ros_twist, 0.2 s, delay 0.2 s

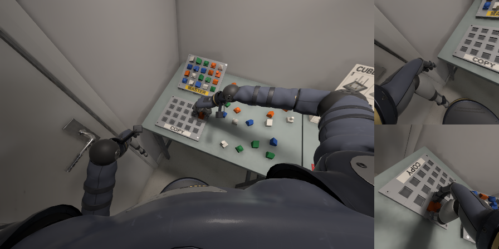R 492 -156 37, -1 0 -100, 52 86 0, 32, tips 14 23 124, 24 70 125, 6 70 125, -10 41 57, -22 41 51. L 355 154 93, -5 -32 -94, -91 -37 17, 96, tips 15 12 123, 21 -106 124, 4 -106 125, -13 -107 122, -28 -104 102. Base. Camera 115 -11 653, 47 -8 -88, -17 -99 0

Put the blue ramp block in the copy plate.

right_twist: {linear: {x: -0.042, y: -0.063, z: 0.080}, angular: {x: 0.00, y: 0.00, z: 0.29}}
right_gripper: {position: 0.039}
right_thumb: {thumb_x: 0.000, thumb_y: 0.000, thumb_z: 0.000}
right_index: {index_x: 0.000, index_y: 0.000, index_z: 0.000}
right_middle: {middle_x: 0.000, middle_y: 0.000, middle_z: 0.000}
right_ring: {ring_x: 0.000, ring_y: -0.005, ring_z: 0.020}
right_little: {little_x: 0.000, little_y: 0.000, little_z: 0.000}
left_twist: {linear: {x: 0.000, y: 0.000, z: 0.000}, angular: {x: 0.00, y: 0.00, z: 0.00}}
left_gripper: {position: 0.096}
left_thumb: {thumb_x: 0.000, thumb_y: 0.000, thumb_z: 0.000}
left_index: {index_x: 0.000, index_y: 0.000, index_z: 0.000}
left_middle: {middle_x: 0.000, middle_y: 0.000, middle_z: 0.000}
left_ring: {ring_x: 0.000, ring_y: 0.000, ring_z: 0.000}
left_little: {little_x: 0.000, little_y: 0.000, little_z: 0.000}
cmd_vel: {linear: {x: 0.000, y: 0.000}, angular: {z: 0.00}}
